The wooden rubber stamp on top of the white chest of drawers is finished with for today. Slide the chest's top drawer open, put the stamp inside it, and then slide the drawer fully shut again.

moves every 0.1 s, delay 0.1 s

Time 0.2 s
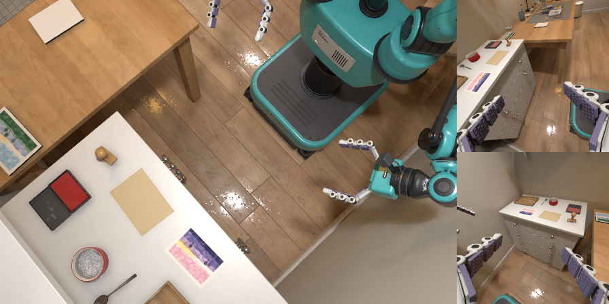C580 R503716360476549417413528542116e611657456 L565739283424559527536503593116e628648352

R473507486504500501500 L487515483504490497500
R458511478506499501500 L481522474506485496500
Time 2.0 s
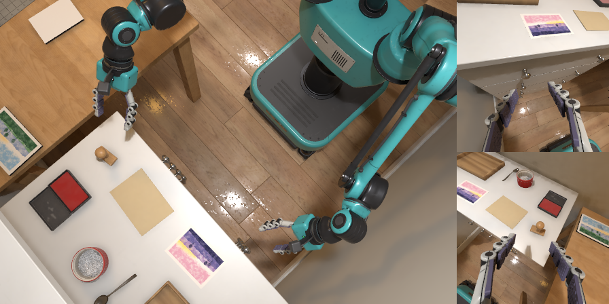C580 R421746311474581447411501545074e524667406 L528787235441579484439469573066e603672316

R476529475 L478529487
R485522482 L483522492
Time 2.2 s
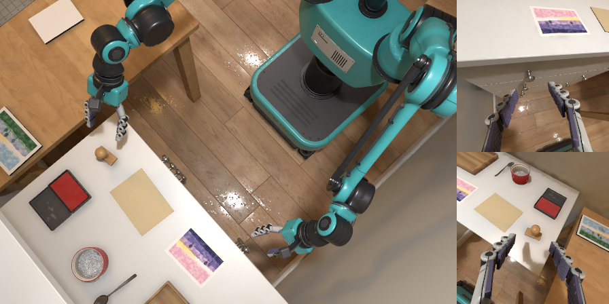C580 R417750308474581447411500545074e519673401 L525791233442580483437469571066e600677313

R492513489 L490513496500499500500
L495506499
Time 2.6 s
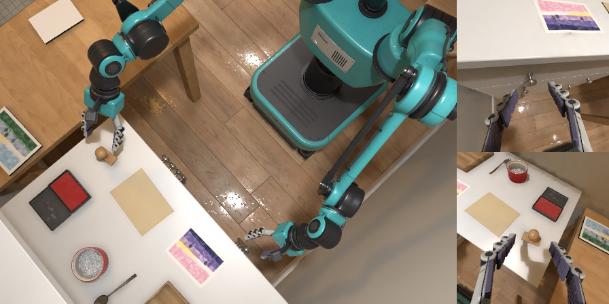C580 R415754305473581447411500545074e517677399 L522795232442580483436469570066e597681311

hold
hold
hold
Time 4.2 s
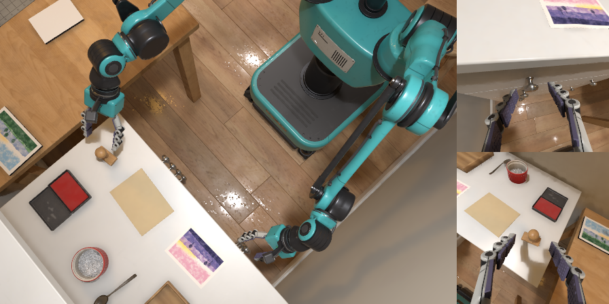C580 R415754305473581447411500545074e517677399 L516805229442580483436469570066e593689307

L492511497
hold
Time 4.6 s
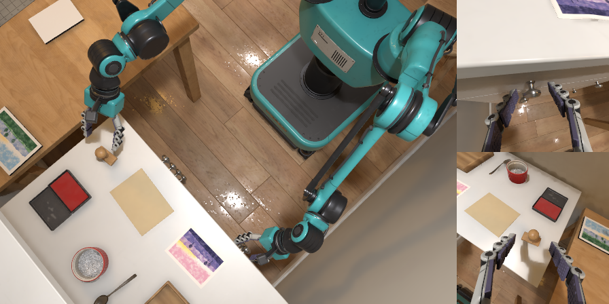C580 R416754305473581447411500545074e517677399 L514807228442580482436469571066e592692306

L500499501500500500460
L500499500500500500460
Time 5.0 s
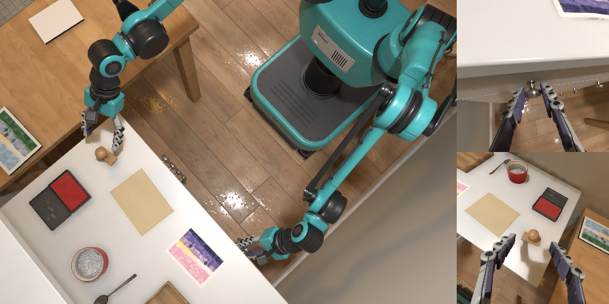C580 R416754305473581447411500545074e517677399 L514807228442580482436469571033e591692306

hold
L501498502
L504498505
L509498509
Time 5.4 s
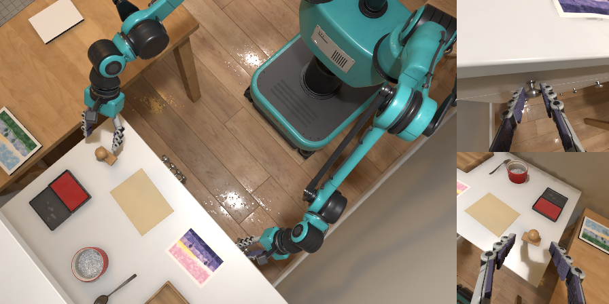C580 R415754305473581447411500545074e517677399 L514807228442580482436470571033e592692306

L517498517501501499500
R501498502 L526498524502501498500
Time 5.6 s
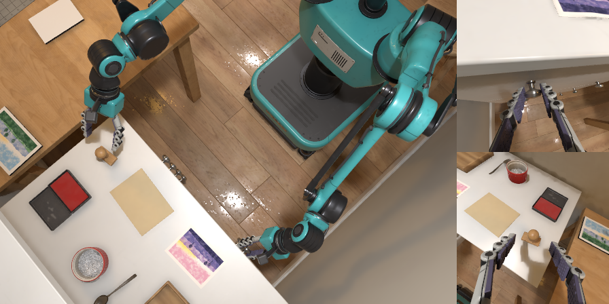C580 R415754305473581447411500545074e517677399 L515807229442580482436470571033e592691306

L535498533503501497500
L541498538504502497500
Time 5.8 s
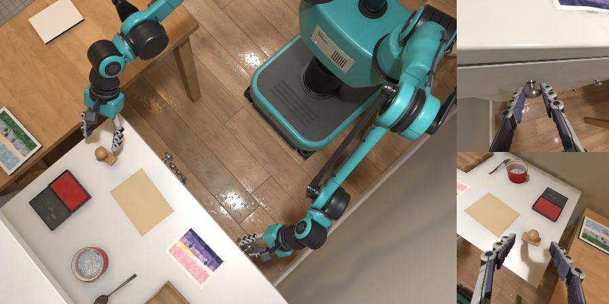C580 R415754305473581447411500545074e517677399 L519807232443580482436470571033e594688307

L543498540504501496500
R500498501 L545498541504501496500
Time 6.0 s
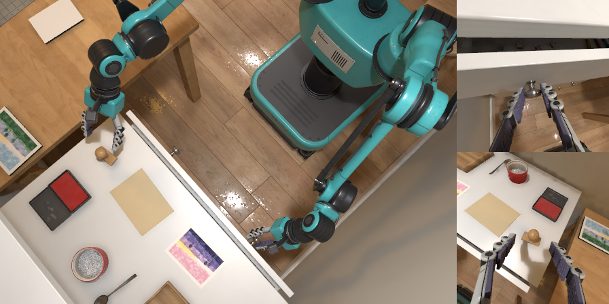C580 R416754305473581447411500545074e517677399 L526807238444581484436470571033e596684309

L545498542504501496500
L545498542504501496500
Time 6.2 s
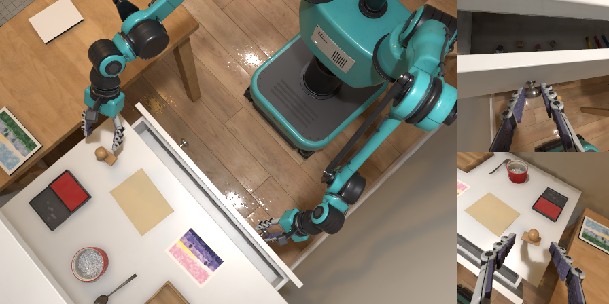C580 R416754305473581447411500545074e517677399 L533807245445582485436470571033e599680310

L545498542505501496500
L544498541505501497500
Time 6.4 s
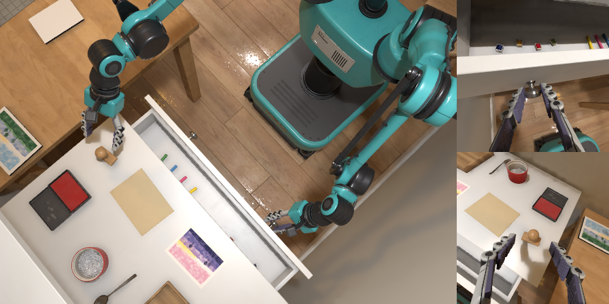C580 R416754305473581447411500545074e517677399 L540807251447583487436470571033e601677312

L540498538504501497500
L535498533504501497500
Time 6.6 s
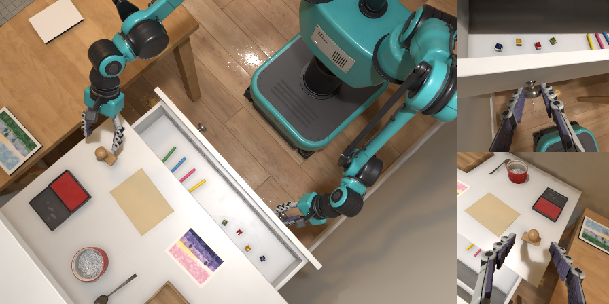C580 R416754305473581447411500545074e517677399 L547807257448585488436470571033e604675313

L526498526
L519498519
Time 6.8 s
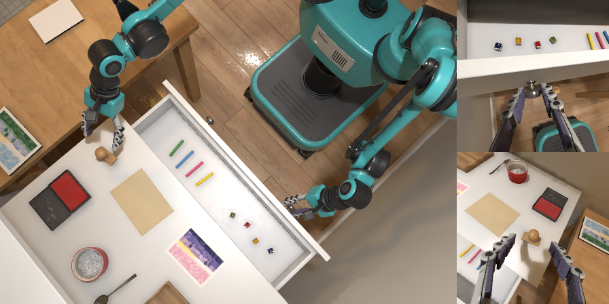C580 R416753305473581447411500545074e517677399 L552807262449585490436470571033e606673314

L511498512
hold
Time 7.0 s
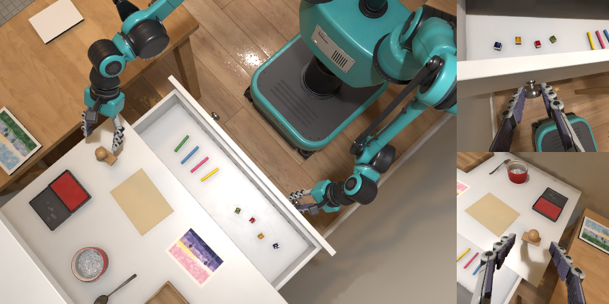C580 R416754305473581447411500545074e517677399 L555807265449586490436470571033e606673314

hold
hold
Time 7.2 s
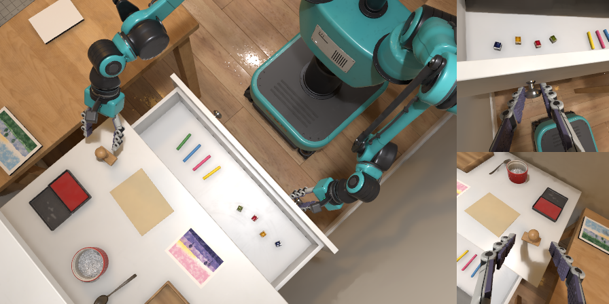C580 R416754305473581447411500545074e517677399 L556807265450586490436470571033e607672314

R499503499
R497509495
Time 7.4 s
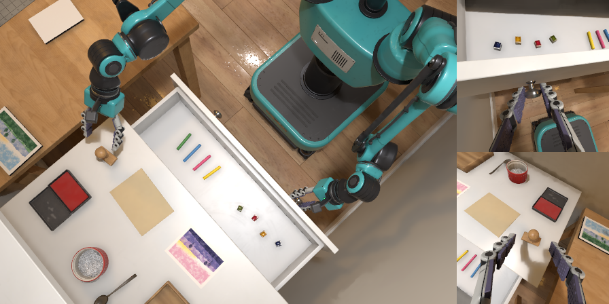C580 R415754305473581447411500545074e517677399 L556807265450586491436470571033e607672314

R494517490
R491522486
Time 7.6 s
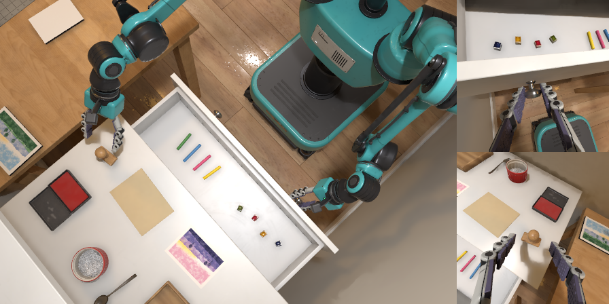C580 R415756303473581447411500545074e516679398 L556807265450586491436470571033e607672314

R490525485
R491524485
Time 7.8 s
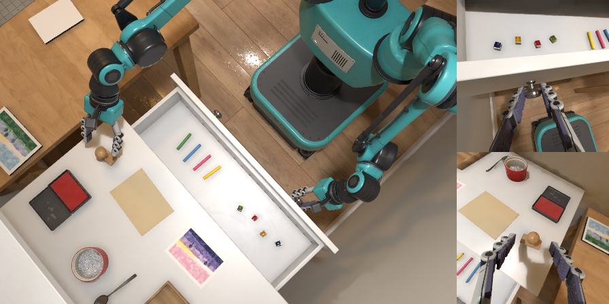C580 R413761301473581447411500545074e514683396 L556807265450586491436470571033e607672314

R493519488
R496513491
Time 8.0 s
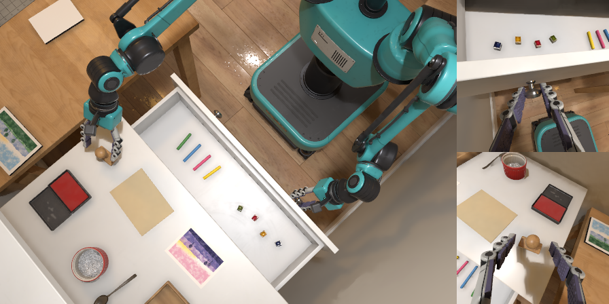C580 R412765298473581447411500545074e512687394 L556807265450586491436470571033e607672314

R498507496
hold
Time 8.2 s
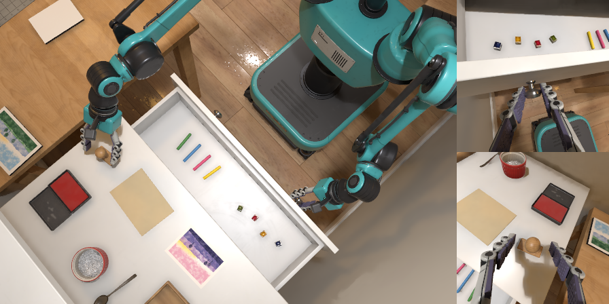C580 R411766297473581447411500545074e511689393 L556807265450586491436470571033e607672314

R500499501500500499500
R500498501500500499460
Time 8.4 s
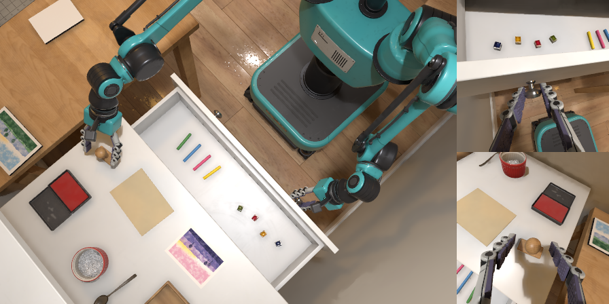C580 R411767297473581447411500545074e511689393 L556807265450586491436470571033e607672314

R500498501500500500460
R500498501500500500460
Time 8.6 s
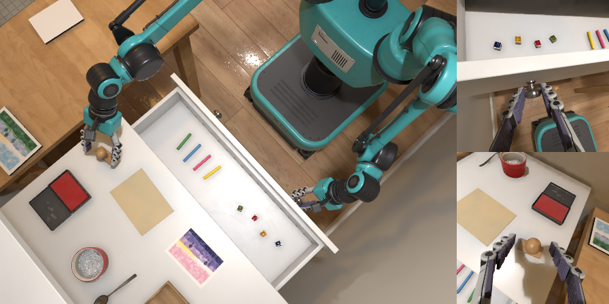C580 R411767297474581448411500545070e511690393 L556807265450586491436470571033e607672314

R500498501500500500460
R500498501500500500460
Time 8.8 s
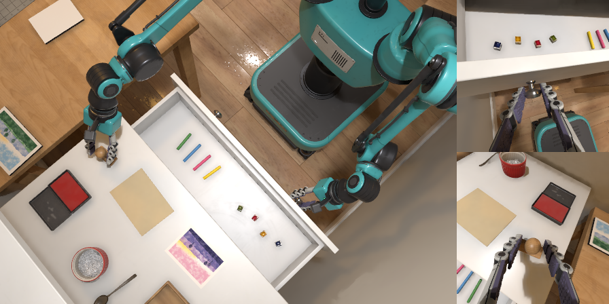C580 R411767297474581448411500545033e511690393 L556807265450586491436470571033e607672314

R500498501500500500467
hold
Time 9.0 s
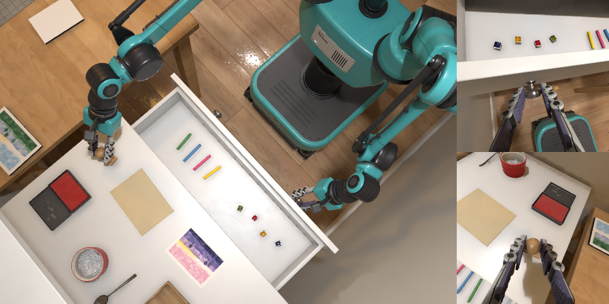C580 R411767297474581448411500545029e511690392 L556807265450586491436470571033e607672314

hold
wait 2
R503490501
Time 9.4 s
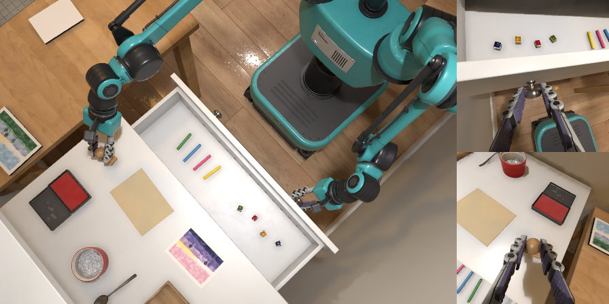C580 R411767297474581448411500545029e511690392 L556807265450586491436470571033e607672314

R508481499
R522471495499498500500
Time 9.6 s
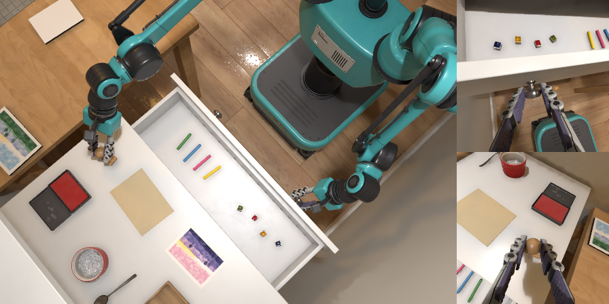C580 R411765296474581448411500545029e512689393 L556807265450586491436470571033e607672314

R538468490499497500500
R553473485499495500500
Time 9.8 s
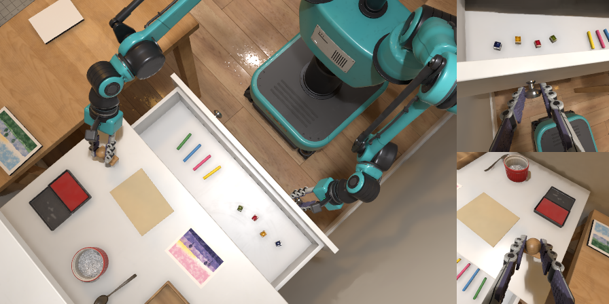C580 R416760295474581447410500544029e515684393 L556807265450586491436470571033e607672314

R562481481500495500500
R567489480500494500500
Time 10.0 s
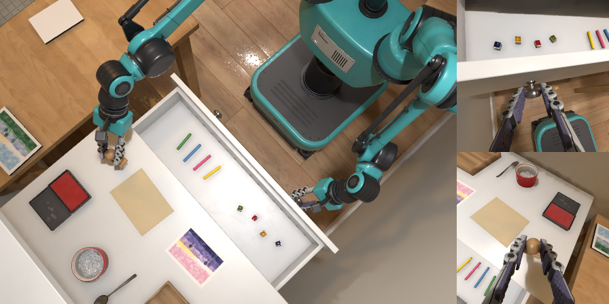C580 R426756292476580446409500541029e520678394 L556807265450586491436470571033e607672314

R569495479500494500500
R570498480500494500500
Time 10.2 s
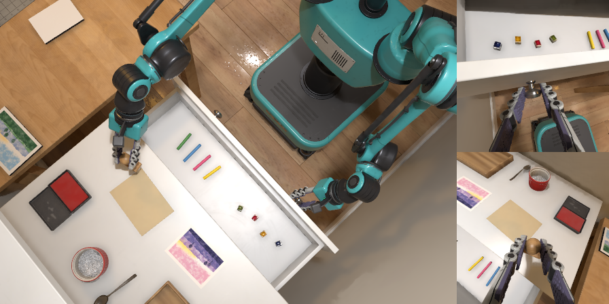C580 R437755289477580445408500538029e525673394 L556807265450586491436470571033e607672314

R570499479500494499500
R570499479500494499500
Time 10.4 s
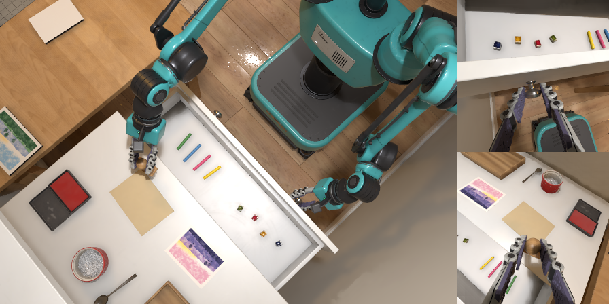C580 R448756285479580444406500535029e531670394 L556807265450586491436470571033e607672314

R570500479500493499500
R570503480500493500500
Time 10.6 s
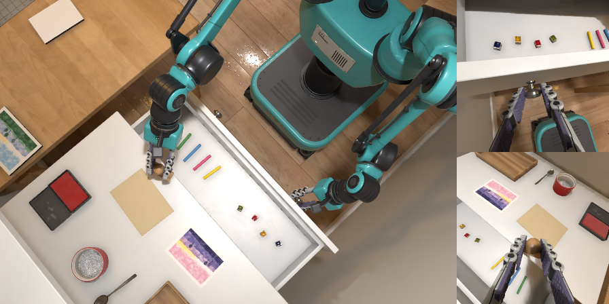C580 R460756282481581444405500532029e535667394 L556807265450586491436470571033e607672314

R569508480500494500500
R566518481500494500500
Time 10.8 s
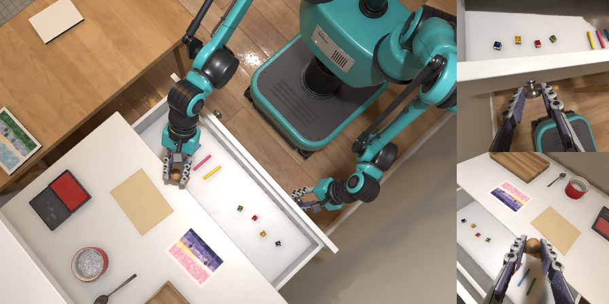C580 R471757279483580443404500529029e539665393 L556807265450586491436470571033e607672314

R560528483500494500500
R550542486500494499500
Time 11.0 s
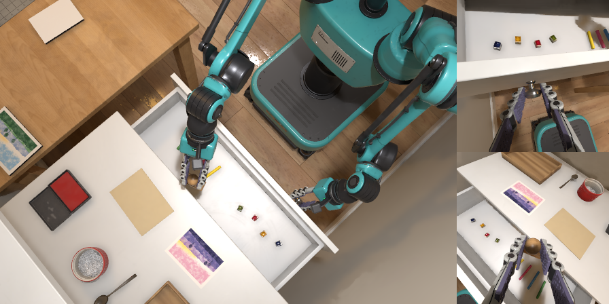C580 R481761275484580443403499526029e542665392 L556807265450586491436470571033e607672314

R539552489500494499500
R526561493
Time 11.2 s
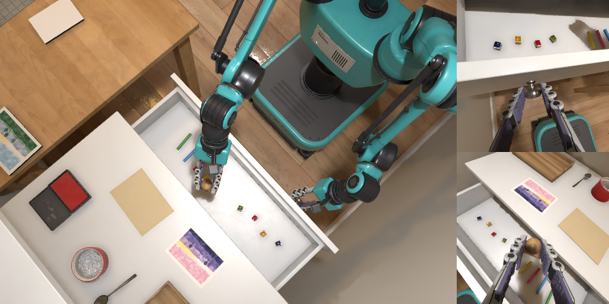C580 R488769273486580442403500523029e543667388 L556807265450586491436470571033e606672314

R516565496
R508564499
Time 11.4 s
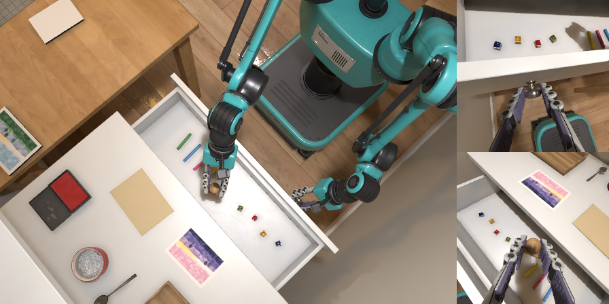C580 R492780272487580442402500521029e541672384 L556807265450586491436470571033e607672314

R503558501
R501545502
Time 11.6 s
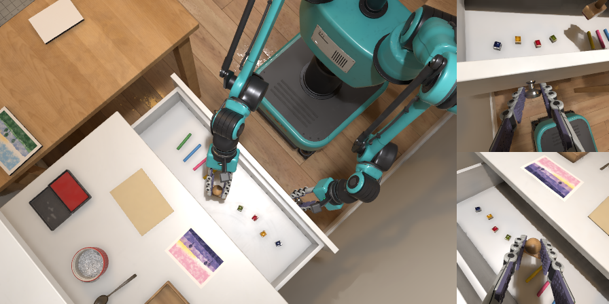C580 R492790272488580442402500521029e539677379 L556807265450586491436470571033e607672314

R500532502
R500517502
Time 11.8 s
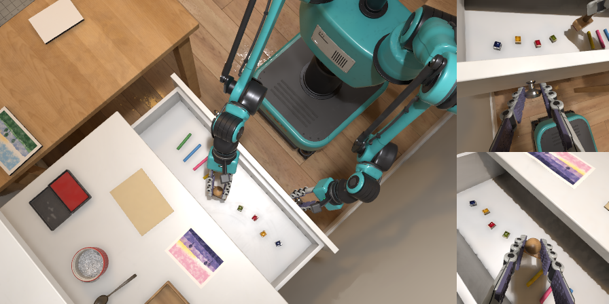C580 R492797272488580442402500521029e538681376 L556807265450586491436470571033e607672314

hold
R500501501
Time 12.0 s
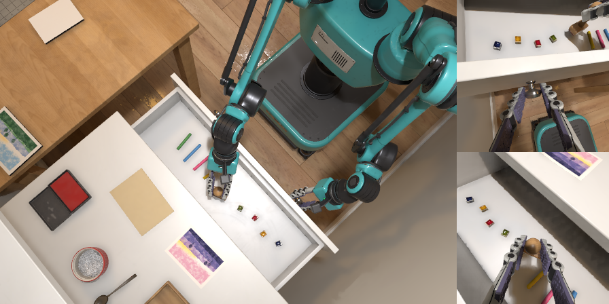C580 R492799272488581442402500521029e537682376 L556807265450586491436470571033e607672314

hold
hold
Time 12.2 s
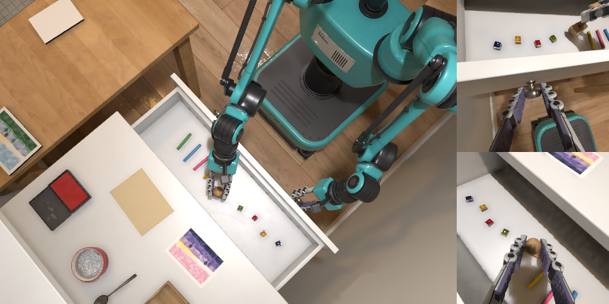C580 R492799272488581442402500521029e537683375 L556807265450586491436470571033e607672314

hold
R500503502
R500507502
